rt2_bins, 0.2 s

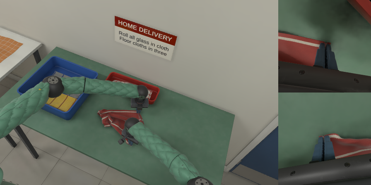R 696 -222 864, 1 -1 -100, 5 100 -1, 2. L 926 -151 864, 1 0 -100, 50 -87 0, 2. Camera 115 -472 2140, 58 24 -78, 47 -88 8

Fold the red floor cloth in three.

0 128 128 131 128 128 135 248 128 128 131 128 128 122 248
